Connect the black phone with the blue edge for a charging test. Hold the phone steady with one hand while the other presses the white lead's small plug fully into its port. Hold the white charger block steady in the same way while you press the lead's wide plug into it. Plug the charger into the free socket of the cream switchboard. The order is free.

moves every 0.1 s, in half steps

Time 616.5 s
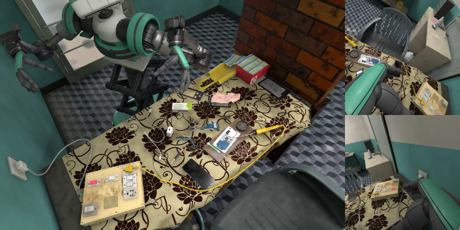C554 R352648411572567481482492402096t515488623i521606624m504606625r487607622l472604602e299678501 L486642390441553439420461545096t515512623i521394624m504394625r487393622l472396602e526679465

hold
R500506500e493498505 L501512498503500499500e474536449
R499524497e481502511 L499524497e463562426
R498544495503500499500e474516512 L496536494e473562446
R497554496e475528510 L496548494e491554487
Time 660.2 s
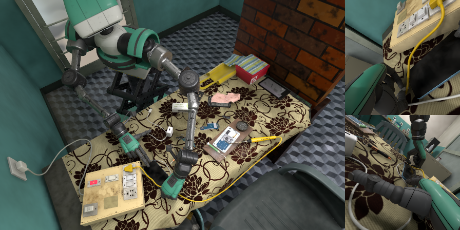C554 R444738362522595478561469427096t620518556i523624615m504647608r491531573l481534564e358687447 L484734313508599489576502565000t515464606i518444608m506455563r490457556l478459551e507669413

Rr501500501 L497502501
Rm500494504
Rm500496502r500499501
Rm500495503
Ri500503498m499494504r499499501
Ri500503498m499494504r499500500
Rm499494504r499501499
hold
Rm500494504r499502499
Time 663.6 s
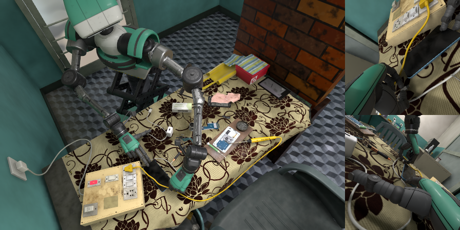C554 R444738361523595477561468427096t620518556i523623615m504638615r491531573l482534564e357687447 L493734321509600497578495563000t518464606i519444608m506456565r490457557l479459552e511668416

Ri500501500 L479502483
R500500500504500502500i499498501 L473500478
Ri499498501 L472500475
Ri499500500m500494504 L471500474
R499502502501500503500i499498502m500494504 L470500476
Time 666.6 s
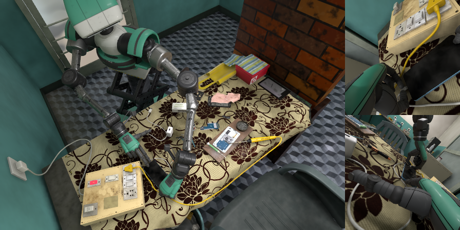C554 R444738362522595479561470427096t620518556i524622616m504638615r491531574l482534564e358687447 L482734315509600496577496564000t518464607i519444608m506455563r490457556l478459551e506669412

L495500506
L495500506
L492500507t501490494i502509494
L492500507t502488494i502511493
L492500507t503487493i503513492
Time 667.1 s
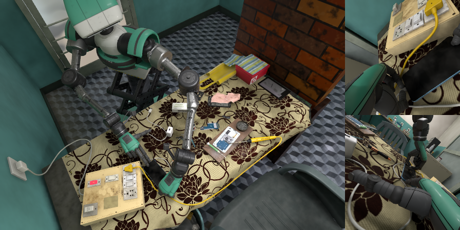C554 R444737362522595479561469427096t620518556i523621617m504637616r491531573l482534564e358687447 L482734316509599495577496564000t516464607i518444609m506455563r490457556l478459551e507668413

R500504500503500504500i501503498m499495503 L491502509t503485492i503514491
Ri501503498m499495503 L491502509t504483490i504516489
L489502508502500501500t504482489i504517488
Ri500503498m499495503 L488502510
L488502510i504518488
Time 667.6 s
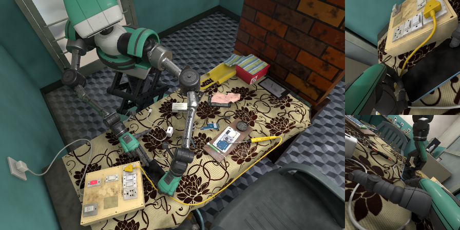C554 R444737362522595478561469427095t620518556i523620618m503636616r491531574l482534564e357687447 L481734318509600495576496565000t515463607i518444609m506455563r490457556l478459551e509668414

Ri500503498m499495503 L487502512
Ri500503499
R500500500500500500500 L500500500500500500500
Ri499503498 L499502497
Ri499505497
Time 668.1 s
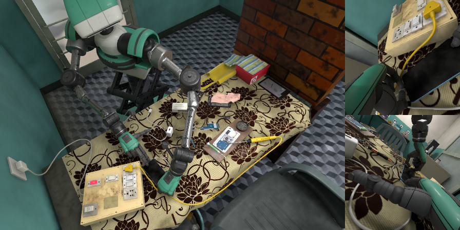C554 R444737362523594477561467428093t620518556i523619618m503633618r491531574l482534564e356687447 L481734318508600496576497565000t515463607i518444610m506455563r490457556l478459551e509668414

Ri499506497 L500502500501502498500
Lt505481488i504519486
Ri500506496m500497502
Rt499500501i501507495 L498502499500500500500
Ri502507496 L498504499500500504500t505476483i505523481
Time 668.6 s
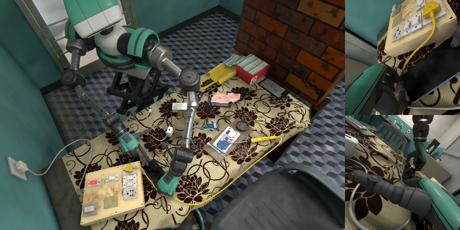C554 R444737362523595478562468428095t620518556i523621617m503634618r491531574l482534564e357687447 L481734318509600496576496565000t515463607i519444610m506455563r490457556l478459551e508668414

L498504499499498511500t506476483
R501502498i502506495 L500504500501496516500
R500504500i500499500 L501504498500494518500
Ri499497502 L501504498499494520500
R500506500 L500504500499494520500
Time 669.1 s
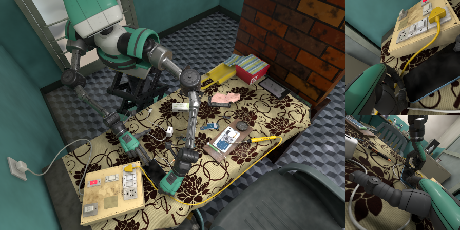C554 R444737362523595477561468428096t619518557i524626613m503633618r491531574l482534564e357687447 L480734318496600496574506567000t515463607i519444610m506455563r490457556l478459551e509669414

Ri499498502 L500504500499494515500
L501502498499496511500
hold
R498504499 L498504499501500503500
hold
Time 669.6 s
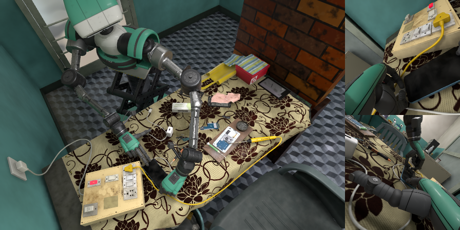C554 R445737362523595477561468428096t619518557i523624615m503633618r491531574l482534564e357687447 L480734318488599495571512569000t515463607i519444610m506455563r490457556l478459551e510670415

Ri500501499
Ri500503498 Lt506475482i506524480
L497502501
Ri500500499 L496502503
Ri500497502 L494502504
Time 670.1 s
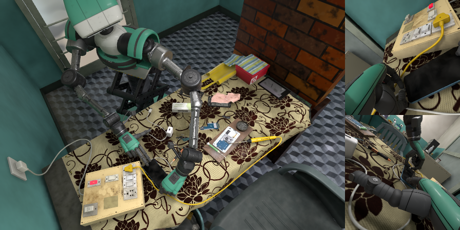C554 R445737362523595477561468428096t619518557i523626613m503633618r491531574l482534564e357687447 L480734318488599495571512570000t515463607i518444610m506455563r490457556l478459551e510670415

L492502507
L491502509
L489502508
L489502508
L489502508
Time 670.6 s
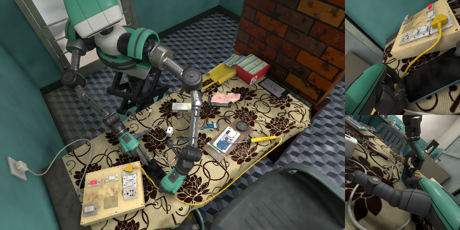C554 R444737362523594477561467428095t619518557i523624615m503631619r491531574l482534564e357687447 L479734319488599495571512570000t515463607i518444610m506455563r490457556l478459551e511669416

L488502510502502501500
L488502510
L486502511
R502508501 L486502511
L486504511
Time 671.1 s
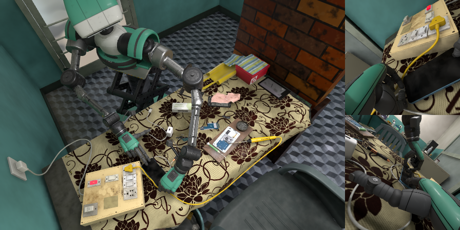C554 R444736362524594476561466428093t619518557i523624615m503628620r491531574l482534564e356687447 L479733320488599495571512570000t515462607i518444610m506455563r490457556l478459551e512669417

L486504511
L484504510
hold
hold
L491504504
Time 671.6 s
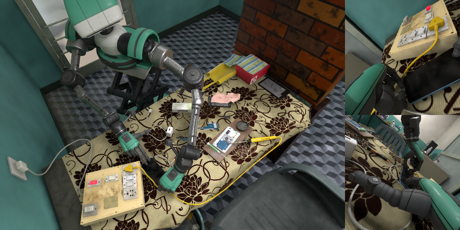C554 R444736362524594475561466428092t619518557i523624615m503626621r491531574l482534564e356688447 L478733321488599495570512570000t515462607i518444610m506455563r490457556l478459551e513669418

L495504502500502500500t506478484i505523482
L498504499t506480486i505521484
L502504496t505481488i504519486
Lt505482489i504518487
Lt505483490i504518488
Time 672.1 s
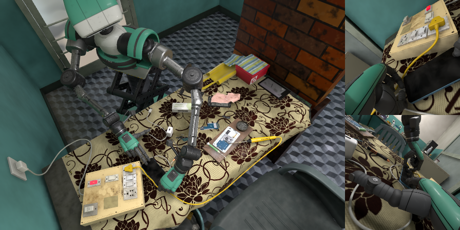C554 R444736362524594476561466428093t619518557i523624615m503628620r491531574l482534564e356688447 L479733320488599495571512570000t515462607i519444610m506455563r490457556l478459551e512669417

L499504497t504484490i503517488
R503508499 Li504517489
Lt504485491i503516489
Li503516489
L501504498
L503504495
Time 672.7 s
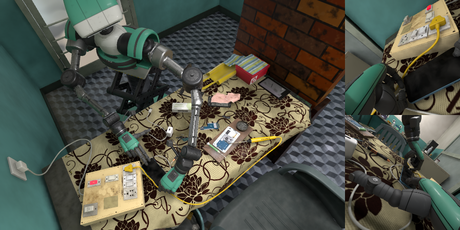C554 R444736362524594476561466428094t619518557i523624615m503629620r491531574l482534564e356687447 L479733320488599495571512570000t516463607i519444610m506455563r490457556l478459551e512669417

hold
hold
hold
R500496500504500502500t501500499 Lt504488496i502513494m500500501
R500484500502500501500 Lt503502508i498497508m500501505r500500503l500501501
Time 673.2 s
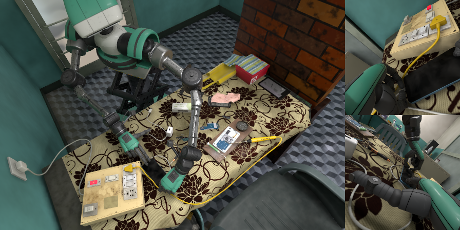C554 R444737362523594476561467428094t619518557i523624615m503630620r491531574l482534564e356687447 L479733319488599495571512569000t516463607i519444610m506455563r490457556l478459551e511670417

R500474500 Lt501523516i497472515m500500506r500504506l501502506
R499470502 Lt495535515i496462513m500501506r500504507l501502508
R499470506t500499500 Lt499539510i498461507r500502506
R501468512504496500500 L505518503t497543504i500473499m500501505
R506464523508492502500 L510512503t499545499i501484497m500500504
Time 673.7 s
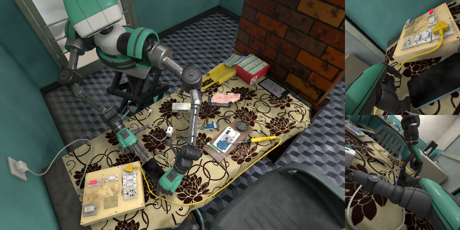C554 R443728364524595478561468428095t620517556i523624615m503630620r491531574l482534564e353684446 L478730318487599494571514569032t515476624i515402625m506456571r490460565l479461559e511669416

R510462534510488503500 L512498504t499546495i501492498r500500502
R511464541510486503500e479476494 L507480508499500497500t500541492i501498499
R510464543511486501500 L496460516496502496500t501522493i501502501
R507466544511488501500 L480460544492504485500t500498501i500505501
R504470538511490501500 L465478570489504477500t500481506i500506501
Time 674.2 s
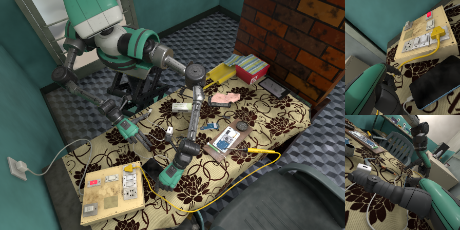C554 R446720374524596488570475433095t620517556i523624615m503630620r491531574l482534564e349679445 L478724323493600493572510568082t515523618i516398624m506456574r490460566l479461559e516666421

R505478530508490502500e495482497 L461498579488504474500t500478506i500506501
R504484522506492501500e495478497 L465504570489506477500i500505501
R503490517e495480497 L474506552493506483500i500504501
R502492510504498500500e496484498 L483502534495502488500t499499500i499503500
R502496505e499490497 L492502516t500499499
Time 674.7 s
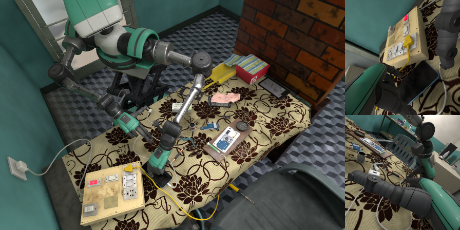C554 R447715380524597495573479435095t620517556i523624615m503630620r491531574l482534564e347675445 L471724338511598484576502565055t515500626i515406626m506456574r490460566l479461559e523661432

L496500504
R500500500
hold
hold
hold
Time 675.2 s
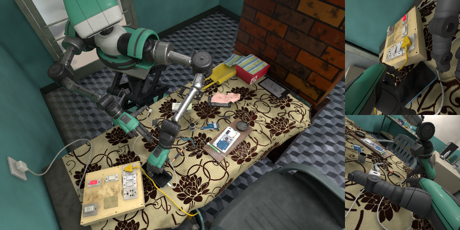C554 R447715380523597495573479435095t620517556i523624615m503630620r491531574l482534564e347674444 L471724339512598484576502565055t515501625i515406625m506456574r490460566l479461559e523661433

hold
hold
Rt498497505i499499501m500498501
Rt484485528i497494503m500474507
Rt459476549i494488507m501440498r500501500l500501499
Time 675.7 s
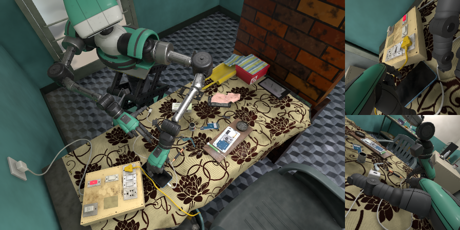C554 R447715380524597495573479435095t616512566i522622616m503623623r491531574l482534564e347674444 L471724339512598484576501565055t515501625i515406625m506456574r490460566l479461559e523661433

Rt431475554i494485507m502423468r500505495l499503497
Rt415485538i495489505m503444449r500507492l498504496
Rr500505495l498503498
Rl499501500
Rt488501500m500499495r499502500l500501500
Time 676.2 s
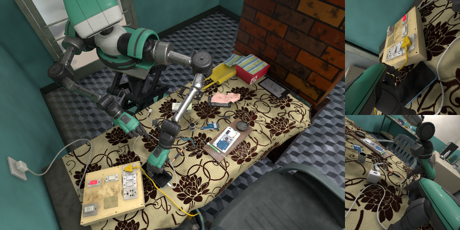C554 R447715380524597495573479435071t520487623i515604624m506544576r491538567l479538560e347674444 L471724339512598484576501565055t515501625i515406625m506456574r490460566l479461559e523661433

hold
hold
Rl500501499
Rr500501499
hold
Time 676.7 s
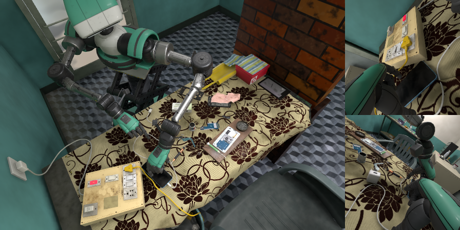C554 R447715380524597495573479435071t515488623i515604624m506544574r490539567l479539560e347674444 L471724339512598484576501565055t515501625i515406625m506456574r490460566l479461559e523661433

hold
hold
hold
hold
hold
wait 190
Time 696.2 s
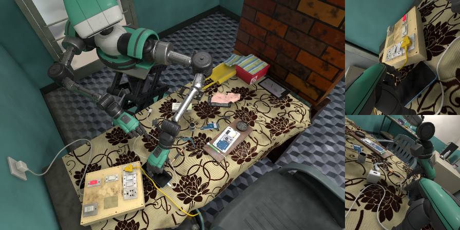C554 R447715380524597495573479435071t515488623i515604624m506544574r490540566l479539559e347674444 L471724339512598484576501565055t515501625i515406625m506456574r490460566l479461559e523661433

L504482500
L511462501
L524446501501494503500
L535444497502486505500
L544454493501474507500
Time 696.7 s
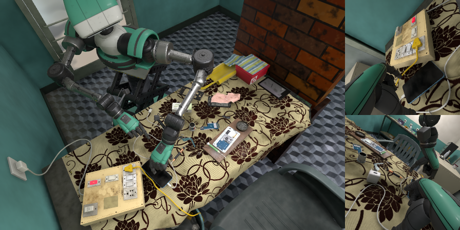C554 R447715380524597495573479435071t515488623i515604624m506544574r490540566l479539559e347674444 L476714338510598486571503570055t515501625i515406625m506456574r490460566l479461559e525660435

L551468492501466507500
L553478493502462510500
L553480493502462510500
L551480492502462510500e506500514
L554480491502462510500e506504514
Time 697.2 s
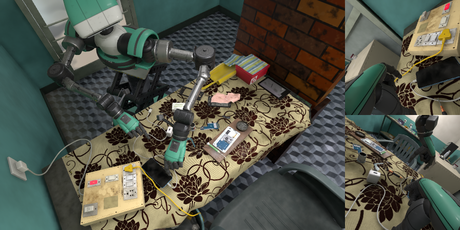C554 R447715380524597495573479435071t515488623i515604624m506544574r490540566l479539559e347674444 L489708336506599490543506590055t515501625i515406625m506456574r490460566l479461559e527658440

L554482491501462512500
L554484491502462510500
L553484493502462510500
L553484493502462510500
L553484493502462510500
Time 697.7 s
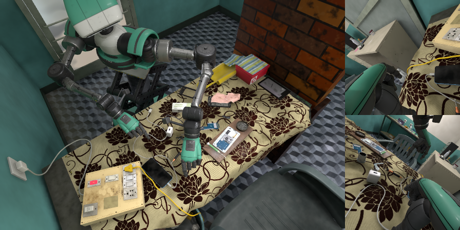C554 R447715380524597495573479435071t515488623i515604624m506544574r490540566l479539559e347674445 L502704334500600492513508599055t515501625i515406625m506456574r490460566l479461559e528658443

L553486493502462510500
L551486492500462509500
L554488491500460509500
L551488492502462510500
L551490492502462510500
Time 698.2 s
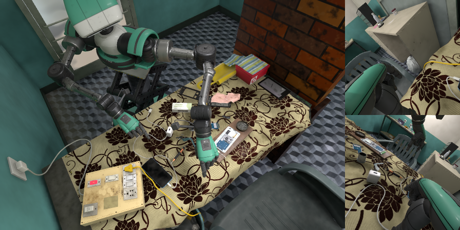C554 R447715380524597495573479435071t515488623i515604624m506544574r490540566l479539559e347674445 L515701332494600493478506597055t515501625i515406625m506456574r490460566l479461559e528657443

L551490492502462510500
L553492493502462510500
L553492493502462510500
L553492493502462510500
L553494493502462510500
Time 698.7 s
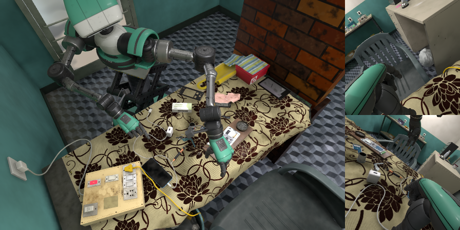C554 R447715380524597495573479435071t515488623i515604624m506544574r490540566l479539559e347674445 L530699329486599491443500582055t515501625i515406625m506456574r490460566l479461559e526658439

L553494493502460510500
L551494492500462509500
L550496494500462509500
L552498495502462510500
L552498495502462510500
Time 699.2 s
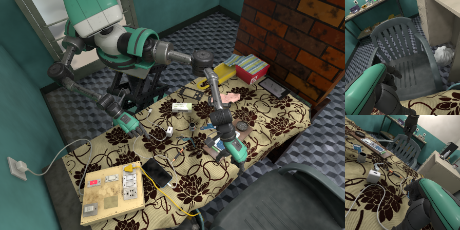C554 R447715380524597495573479435071t515488623i515604624m506544574r490540566l479539559e347674445 L543698327481597486419492558055t515501625i515406625m506456574r490460566l479461559e524659433

L551498492502462510500
L548498493503462508500
L543500495501468507500
L536500496502474505500
L526500497500482504500
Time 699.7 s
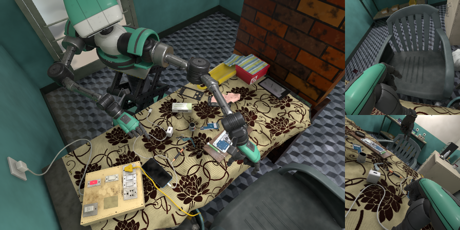C554 R447715380524597495573479435071t515488623i515604624m506544574r490540566l479539559e347674444 L555698325479596482406485532055t515501625i515406625m506456574r490460566l479461559e518661424

L514500498501488503500
hold
L502498501500498500500
hold
hold
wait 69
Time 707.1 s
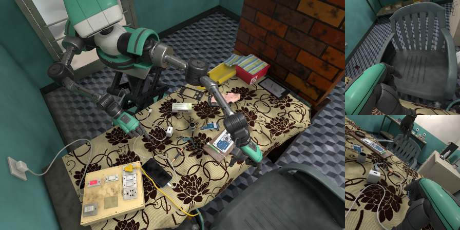C554 R447715380524597495573479435071t515488623i515604624m506544574r490540566l479539559e347674445 L556698325479596481405484528055t515501625i515406625m506456574r490460566l479461559e516661421

L493500501499506497500
L481500502500512496500
L470500503499522493500
L460502504499530493500
L453504505498534490500
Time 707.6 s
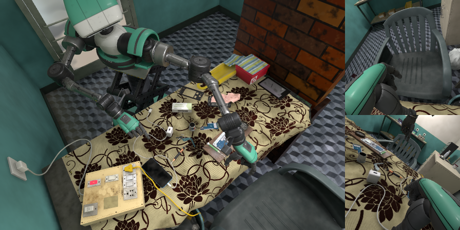C554 R447715380524597495573479435071t515488623i515604624m506544574r490540566l479539559e347674445 L550698325480597484410489542055t515501625i515406625m506456574r490460566l479461559e520660427

L449504508498536490500
L447504507500538491500
L448504505500538491500
L448506505498538490500
L449506508498538490500
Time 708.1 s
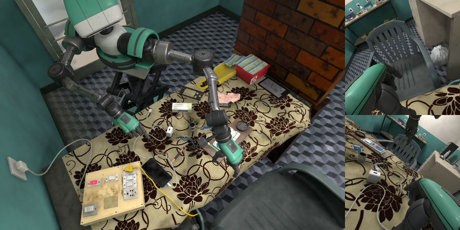C554 R447715380524597496573479435071t515488623i515604624m506544574r490540566l479539559e347674445 L537700327485598489428497569055t515501625i515406625m506456574r490460566l479461559e525658435

L449506508498538490500e511502519
L450506506499536488500
L449506504500536491500
L448506505500538491500
L447508507498538490500
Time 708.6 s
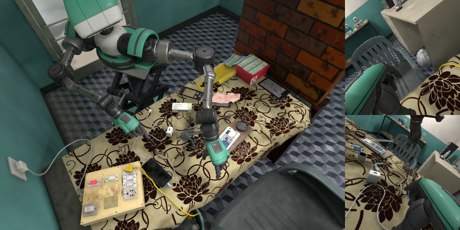C554 R447715380524597495573479435071t515488623i515604624m506544574r490540566l479539559e347674444 L525702329490599492452502588055t515501625i515406625m506456574r490460566l479461559e526658439

L449508508498536490500
L448508505500536491500
L448510505501538489500
L448510505499538488500
L449510508498538490500
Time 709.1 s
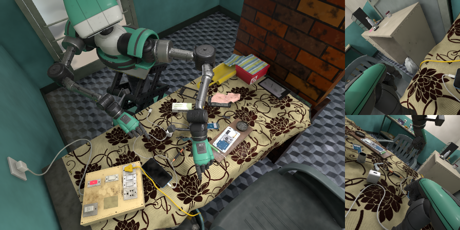C554 R447715380524597495573479435071t515488623i515604624m506544574r490540566l479539559e347674444 L511705331499600493488506599055t515501625i515406625m506456574r490460566l479461559e527657441

L449510508498538490500
L450512506500536491500
L448512505500536491500
L447512507498536490500
L447512507499538488500
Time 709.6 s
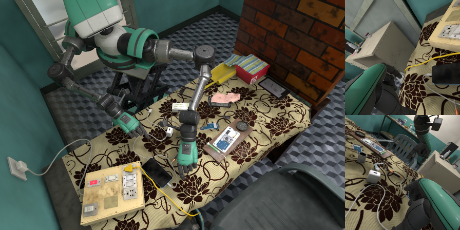C554 R447715380524597495573479435071t515488623i515604624m506544574r490540566l479539559e347674444 L498708332505600492521507597055t515501625i515406625m506456574r490460566l479461559e527658440

L447512507501538489500
L447512507500538491500
L449514508498536490500
L450516506498536490500
L450516506498536490500
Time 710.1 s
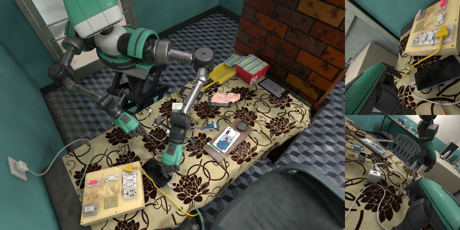C554 R447715380524597495573479435071t515488623i515604624m506544574r490540566l479539559e347674444 L484712334511599488553504585055t515501625i515406625m506456574r490460566l479461559e525659436

L452522507500534491500
L454530506500530491500
L464540504500520496500
L472544502501510498500
L484540501
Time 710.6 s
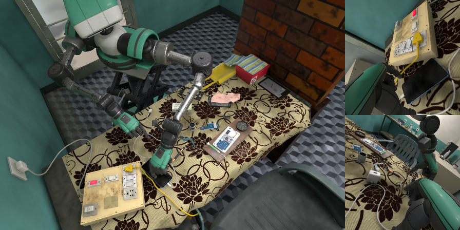C554 R447715380524597495573479435071t515488623i515604624m506544574r490540566l479539559e347674444 L474720335514598486570500571055t515501625i515406625m506456574r490460566l479461559e523661432

L489530499
L496514500
hold
hold
hold
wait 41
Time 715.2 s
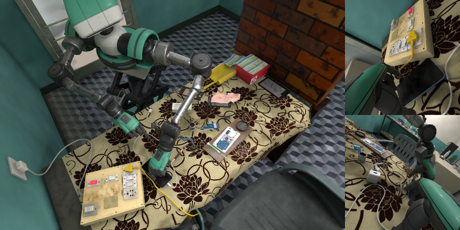C554 R447715380524597495573479435071t515488623i515604624m506544574r490540566l479539559e347674444 L473724335514598486570500571055t515501625i515406625m506456574r490460566l479461559e522662431

L494506495
L487514489
L486520488499500502500
L491522491
L495520497
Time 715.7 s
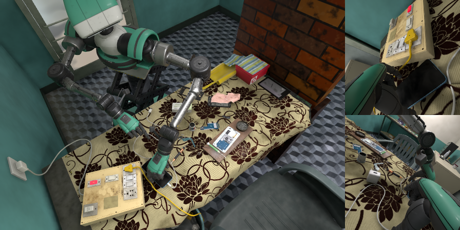C554 R447715380524597495573479435071t515488623i515604624m506544574r490540566l479539559e347674444 L470728333513598485570501571055t515501625i515406625m506456574r490460566l479461559e521663428

L498516499
L500510500
hold
Li501500501
hold
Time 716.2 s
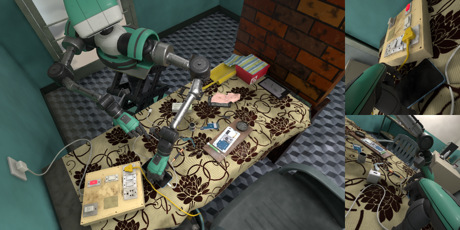C554 R447715380524597495573479435071t515488623i515604624m506544574r490540566l479539559e347674444 L470730333513598485570501571055t515501625i515406626m506456574r490460566l479461559e520664428

hold
hold
hold
Li500500499
Lt500496499i500502499
Lt500493495i500508492
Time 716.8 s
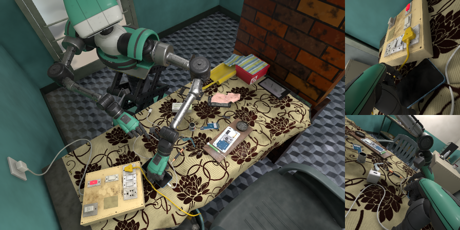C554 R447715380524597495573479435071t515488623i515604624m506544574r490540566l479539559e347674444 L470730333513598485570501571051t515498624i516409625m506456574r490460566l479461559e521664428

Lt499490489i499509490
Lt499495493i499505492
Lt500497493i500502495
Lt500497498i500503499r500499499
Lt499499498i500500498
